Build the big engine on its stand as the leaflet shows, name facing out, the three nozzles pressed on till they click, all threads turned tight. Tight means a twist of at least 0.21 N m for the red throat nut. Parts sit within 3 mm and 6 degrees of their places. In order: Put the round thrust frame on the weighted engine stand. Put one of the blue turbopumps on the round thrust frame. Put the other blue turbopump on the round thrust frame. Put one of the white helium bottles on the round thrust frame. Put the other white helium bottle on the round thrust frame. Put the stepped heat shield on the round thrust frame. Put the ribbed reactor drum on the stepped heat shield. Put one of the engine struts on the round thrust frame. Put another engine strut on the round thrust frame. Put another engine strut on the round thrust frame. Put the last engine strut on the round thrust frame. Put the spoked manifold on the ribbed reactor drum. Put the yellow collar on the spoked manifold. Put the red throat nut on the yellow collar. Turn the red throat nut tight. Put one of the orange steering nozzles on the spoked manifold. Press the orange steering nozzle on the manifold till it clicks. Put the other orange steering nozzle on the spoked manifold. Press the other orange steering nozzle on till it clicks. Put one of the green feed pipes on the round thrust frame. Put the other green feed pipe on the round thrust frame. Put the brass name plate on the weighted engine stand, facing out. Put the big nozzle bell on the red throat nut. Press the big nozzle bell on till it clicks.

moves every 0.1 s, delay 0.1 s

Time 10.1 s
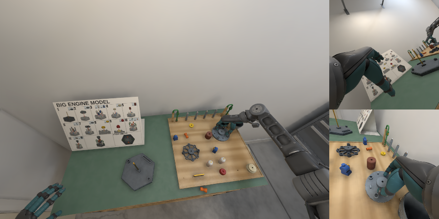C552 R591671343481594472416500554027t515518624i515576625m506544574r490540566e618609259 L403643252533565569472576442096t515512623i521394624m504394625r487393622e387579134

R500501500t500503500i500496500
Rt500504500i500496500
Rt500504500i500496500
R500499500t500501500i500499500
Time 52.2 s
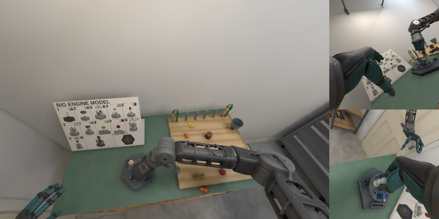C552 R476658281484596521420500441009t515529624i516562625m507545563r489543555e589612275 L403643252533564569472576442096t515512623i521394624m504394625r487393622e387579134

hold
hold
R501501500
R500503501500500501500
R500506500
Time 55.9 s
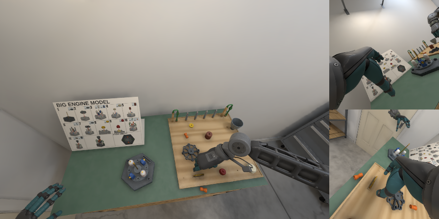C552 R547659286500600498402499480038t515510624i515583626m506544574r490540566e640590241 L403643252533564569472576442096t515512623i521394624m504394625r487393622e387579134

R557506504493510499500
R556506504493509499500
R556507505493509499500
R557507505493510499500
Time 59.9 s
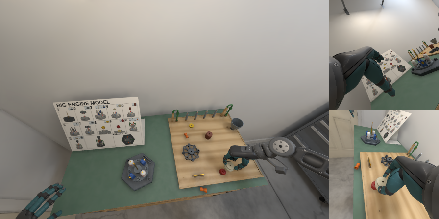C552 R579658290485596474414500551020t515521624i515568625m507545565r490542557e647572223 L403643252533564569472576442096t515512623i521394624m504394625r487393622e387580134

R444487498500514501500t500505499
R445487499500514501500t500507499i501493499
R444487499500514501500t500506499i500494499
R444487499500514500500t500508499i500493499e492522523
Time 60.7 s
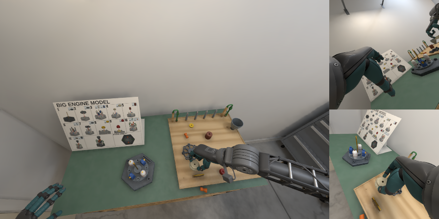C552 R533648289476595481438500579019t515522624i515568625m507545564r490543557e642586237 L403643252533565569472576442096t515512623i521394624m504394625r487393622e387580134

R444486500500514501500
R444486499500514501500t501514497
R444487498500514500500i501486496
R445487499500514500500e441533541
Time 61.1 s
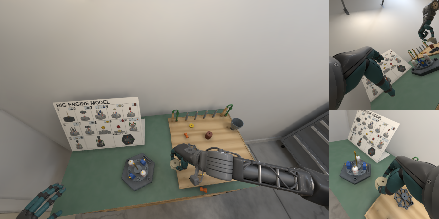C552 R511643288472595486454500589019t515522624i516568625m507545563r490543556e628603253 L403643252533564569472576442096t515512623i521394624m504394625r487393622e387580134

R444487499501514500500e435527538
R444488498501514500500e431522534
R443488497500513500500t501512498i502489497
R446489498500513500500t501513498i502487497
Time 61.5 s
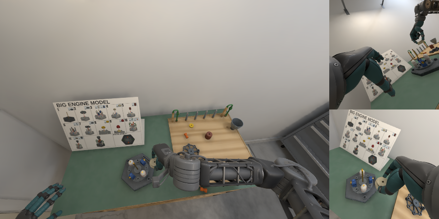C552 R488638288470595492472499596019t515522624i515568625m507545563r490543556e602614268 L403643252533564569472576442096t515512623i521394624m504394625r487393622e387580134

R450491498500512500500t501512498i502489498
R460495498500509500500t500507499i501493499
R474500499500506500500i501493499r500500501
R488503500t500506499m500500501e486499502
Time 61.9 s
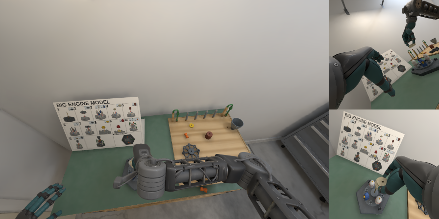C552 R471634287469595496486500599019t515522624i515568625m507545563r490543556e576618274 L403643252533565569472576442096t515512623i521394624m504394625r487393622e387580134

Ri501494498m500500502
Rr500500501
hold
hold
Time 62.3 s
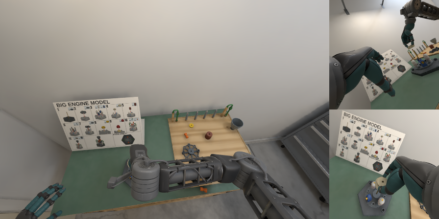C552 R468635287469595497488500599019t515522624i515568625m507545565r490543557e572618275 L403643252533564569472576442096t515512623i521394624m504394625r487393622e387580134

R499501501
R499504501
R499507501
R500510501
R500515501
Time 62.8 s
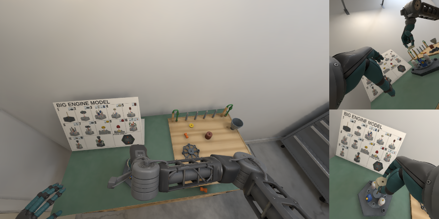C552 R467637287469595496488500599019t515522624i515569625m507545565r490543557e572619274 L403643252533564569472576442096t515512623i521394624m504394625r487393622e387580134

R500521500
R500527500
R500530500
R500531500e506507494
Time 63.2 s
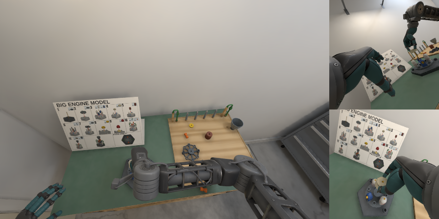C552 R467645288469595497488500599019t515522624i515568625m507545565r490543557e574621272 L403643252533565569472576442096t515512623i521394624m504394625r487393622e387580134

R500531500
R500529500
R500527500
R500519500
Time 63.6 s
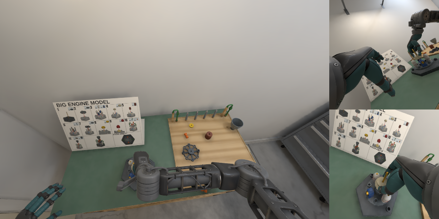C552 R467657288469595496488500599019t515522624i515568625m507545565r490543557e576625269 L403643252533564569472576442096t515512623i521394624m504394625r487393622e387579134

R501514500
R500508500
R500506500
hold
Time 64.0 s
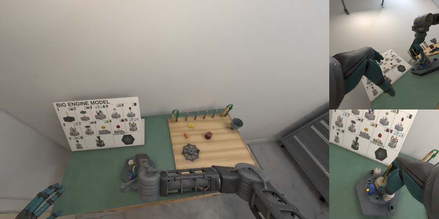C552 R467663288469595497488500599019t515522624i515568625m507545565r490543557e577627267 L403643252533565569472576442096t515512623i521394624m504394625r487393622e387579134

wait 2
Rt500503500i500497500
R500499500t499500500i500499500
Rt500498500i500502500
R500498500t500496500i500504500
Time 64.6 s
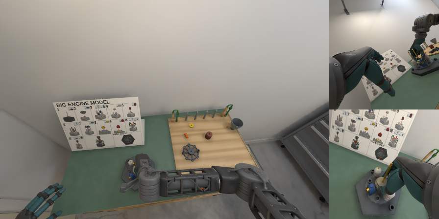C552 R467664288469595497488500599021t514521625i515569625m507545565r490543557e577627267 L403643252533564569472576442096t515512623i521394624m504394625r487393622e387579134

R500495500t500490500i500511500m500499502r500499502
R500488500t501491500i500511500m500499505r500499505e499495505
R500475500t501494500m500499507r500498506e498491509
R501462501m500500506r500499505e498488511
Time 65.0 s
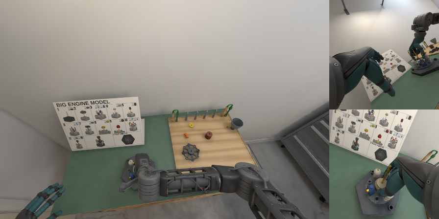C552 R467661288469595496488500599035t515512625i515580625m507544568r490542561e577626268 L403643252533565569472576442096t515512623i521394624m504394625r487393622e387579134

R510461505500498500500r500499503e507486510
R521470510500496499500m500500502r500499502
R536486517500493499500t500501500
R545498522500491499500r500500501
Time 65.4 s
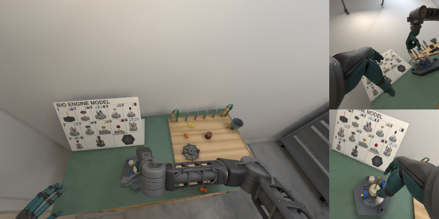C552 R473647290470595496485500599037t515511625i515582625m507543573r490540565e580621272 L403643252533564569472576442096t515512623i521394624m504394625r487393622e387579134

R552506525500490498500e560481490
R553508526501489498500e559477487
R553508526501489499500e556476483
R553509525500489499500e551476480
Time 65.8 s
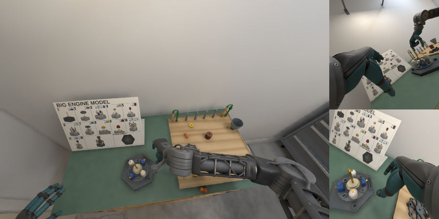C552 R493649300473596493471499596036t515511625i515582625m507543574r490540566e602614268 L403643252533564569472576442096t515512623i521394624m504394625r487393622e387579134

R553508525500489498500e545475480
R553508526501489498500e539474480
R553509526501490499500
R553508525501490499500
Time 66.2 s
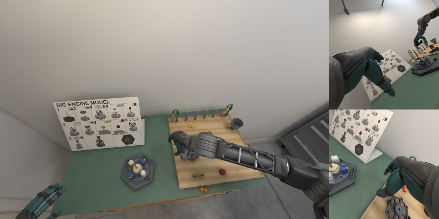C552 R515652310476597489456499590036t515511625i515582625m507543574r490540566e620604261 L403643252533564569472576442096t515512623i521394624m504394625r487393622e387579134

R553509525500490498500
R552508525501489498500
R552509525501489499500
R553509525501489499500
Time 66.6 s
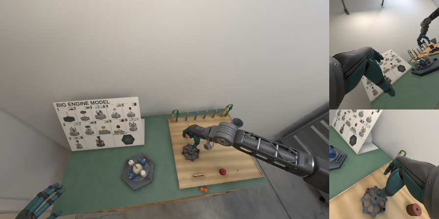C552 R536656321480597487444499583036t515511625i515582625m507543574r490540566e630596253 L403643252533564569472576442096t515512623i521394624m504394625r487393622e387579134

R553509525501489498500
R552508525501489498500
R549509523501490499500
R544509521501491499500
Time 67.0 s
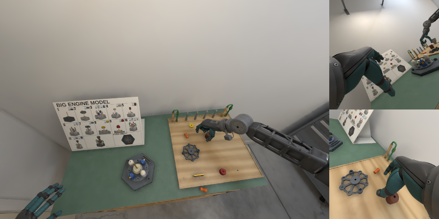C552 R558659331483598486433499574036t515511625i515582625m507543574r490540566e634593250 L403643252533564569472576442096t515512623i521394624m504394625r487393622e387579134

R531509515501493499500
R518508509501495499500
R508505504
hold
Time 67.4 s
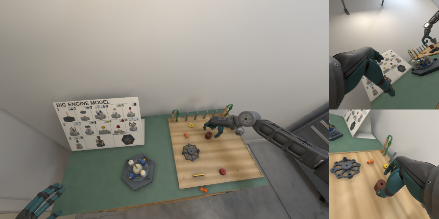C552 R569662336486598486427499568036t515511625i515582625m507543574r490540566e633594250 L403643252533564569472576442096t515512623i521394624m504394625r487393622e387579134

R500500500
hold
hold
R499507500t500504500i500495500e498499504
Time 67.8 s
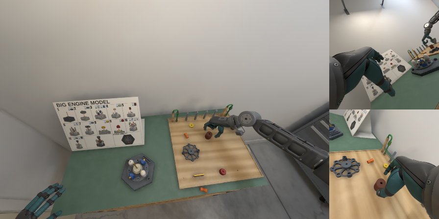C552 R569663336486598486427499568036t515511625i515582625m507543574r490540566e633594250 L403643252533564569472576442096t515512623i521394624m504394625r487393622e387579134

R498514499499500499500
R498516499t500504500i500495500
R499512500t500504500i500495500
R501506500t500504500
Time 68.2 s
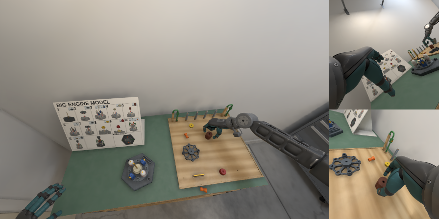C552 R569668336487598485426500568029t515515625i515576625m507543574r490540566e632595251 L403643252533565569472576442096t515512623i521394624m504394625r487393622e387580134

Rt500504500i500496500
R500500500t500504500i500496500
Rt500505500i500496500
Rt500505500i500496500
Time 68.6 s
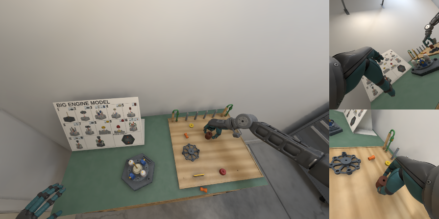C552 R569668336487598485427500568022t515520625i515571625m507543574r490540566e632596252 L403643252533564569472576442096t515512623i521394624m504394625r487393622e387580134

Rt500505500i500496500
Rt499500500i499500500
R500499500t500505499i501495499r500500499
Rt500510498i501490498m500500497r500500497
R500497500t501513497i502488497
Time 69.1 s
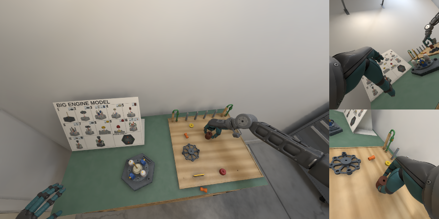C552 R569668336487598485427500568017t515524625i515569625m507543574r490540565e632596252 L403643252533564569472576442096t515512623i521394624m504394625r487393622e387580134

R500496500i502488497m500500497r500500497
R497491499t501514497i502487497m500500497r500500497
R492484496500499500500i501486497m500500497
R481479492500498500500t501514497m500500497r500500497
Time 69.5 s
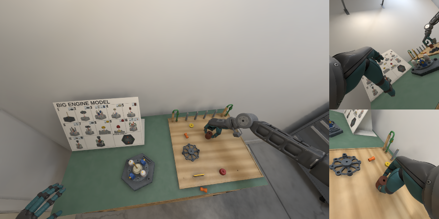C552 R568666336487598485426500568016t515525624i516568625m507543569r490540561e632595251 L403643252533564569472576442096t515512623i521394624m504394625r487393622e387580134

R469478486500497500500t502515496m500500497
R458480480500496501500i502486496m500500497r500501497
R453482477500496501500m500500497
R450483476500495500500
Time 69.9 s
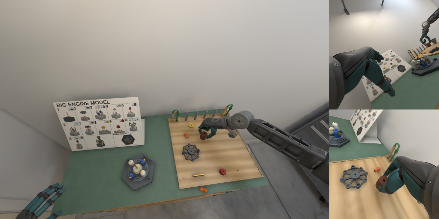C552 R555658330487598485424500564016t516525624i515568625m507543565r490541558e633593252 L403643252533564569472576442096t515512623i521394624m504394625r487393622e387580134

R450483477500495500500t500515496m500501498r500501499e491499513
R450483477500495500500
R451484477499495501500
R450484476499495501500m500501500r500501499
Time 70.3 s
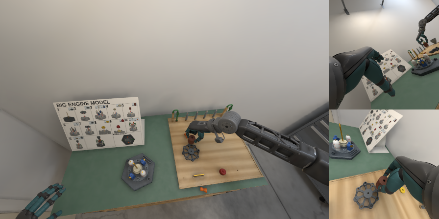C552 R535651320488598484419500559016t515525624i515568625m507544563r490542557e630593256 L403643252533564569472576442096t515512623i521394624m504394625r487393622e387580134

R450483477500495500500
R450483477500496500500
R450483477500496500500e477503522
R451483477500495500500e474502523
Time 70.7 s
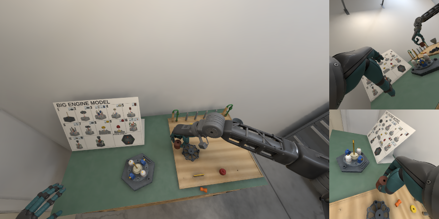C552 R515644311489598483416500554016t515525624i515568625m507545563r490543556e622596263 L403643252533564569472576442096t515512623i521394624m504394625r487393622e387580134

R451483477500495500500e470502524
R451483477500495501500e467503523
R450483476500495501500e464501523
R450483476500495500500
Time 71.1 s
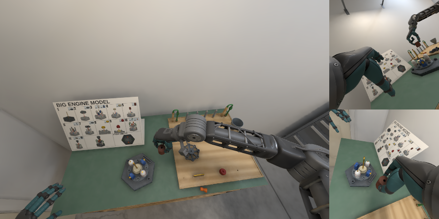C552 R495637301489598482412499548016t515525624i515568625m507545563r490543556e610596273 L403643252533564569472576442096t515512623i521394624m504394625r487393622e387579134

R450484477500496500500
R452485478500496500500
R456488479500496501500
R465493483500497500500
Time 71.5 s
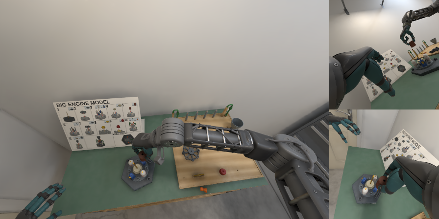C552 R475631292491598481410500543016t515525624i515568625m507545563r490543556e594596281 L403643252533565569472576442096t515512623i521394624m504394625r487393622e387579134

R477498489500498500500
R489501495
hold
hold
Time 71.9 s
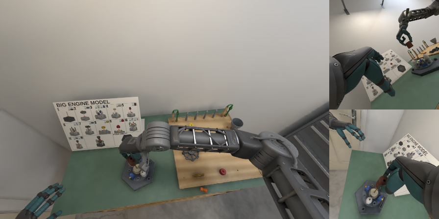C552 R467630288491598481408500540016t515525624i515568625m507545563r490543556e584597284 L403643252533564569472576442096t515512623i521394624m504394625r487393622e387579134

hold
R500501500501500501500
R499504499502500501500t502514497
R499507499503500501500
R499509499
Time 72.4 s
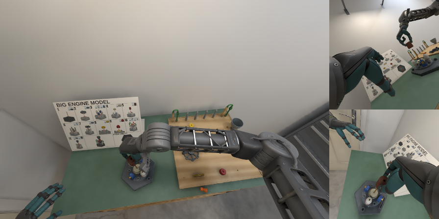C552 R467631288491598482408499540016t515525624i515568625m507545563r490543556e584597283 L403643252533564569472576442096t515512623i521394624m504394625r487393622e387579134

R500512499
R500515500
R500520500
R500524500
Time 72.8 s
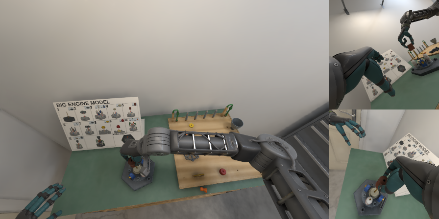C552 R467636287490598484408497540017t516524624i515568625m507545563r490543556e584600282 L403643252533565569472576442096t515512623i521394624m504394625r487393622e387579134

R500529500e501509496
R500529500
R500526500
R500522500
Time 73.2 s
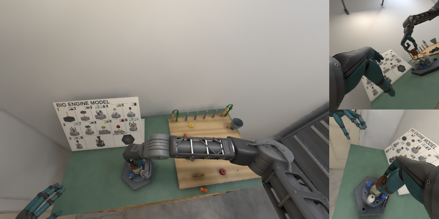C552 R467646287490598484408498540017t516524624i515568625m507545563r490543556e585603281 L403643252533565569472576442096t515512623i521394624m504394625r487393622e387579134

R500517500
R500512500
R500507500
R500504500
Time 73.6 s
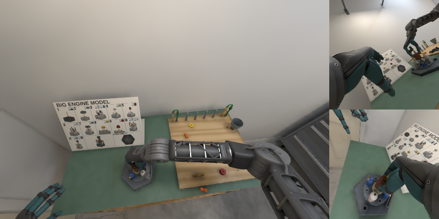C552 R467654287490598484408497540017t516524624i515568625m507545563r490543556e585607279 L403643252533565569472576442096t515512623i521394624m504394625r487393622e387579134

R500502500
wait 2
Rt500507498i501493498
R500499500t499500500i500499500
Rt500498500i500502500
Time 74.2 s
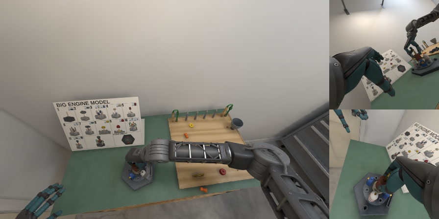C552 R467655287490598484408497540017t516524624i515568625m507545563r490543556e585607279 L403643252533564569472576442096t515512623i521394624m504394625r487393622e387579134

R500498500t500496500i500504500
R500495500t500494500i500506500m500499503r500499502
R501489501t500496500m500499507r500499505
R505482505m500498507r500499505
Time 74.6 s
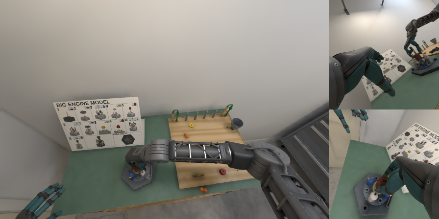C552 R467654287490598484408497540022t515521624i515571625m507545563r490543556e585607279 L403643252533564569472576442096t515512623i521394624m504394625r487393622e387579134

R512477510501501500500m499500506r500499506
R524482519501503500500m499500504r500499505
R535490528502505499500m500500503r500499504
R542498534502506498500t500501500m500500502
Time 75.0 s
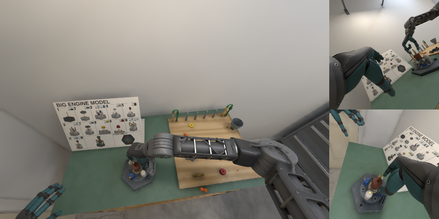C552 R471646291490598485409497542026t515518624i515575625m506544572r490541564e589603280 L403643252533564569472576442096t515512623i521394624m504394625r487393622e387579134

R544500536502506498500e534488491
R545502536502507499500e533488489
R546503536502507499500
R546503536501507498500
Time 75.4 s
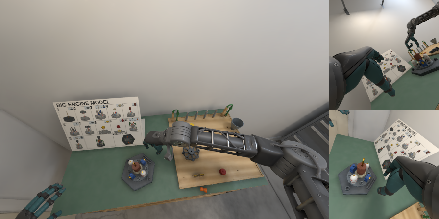C552 R486646304491599488412497548026t515519624i515575625m506543574r490540566e602599276 L403643252533564569472576442096t515512623i521394624m504394625r487393622e387579134

R545503536501506498500
R545502537502506498500
R545503537502506498500
R545503536502506498500
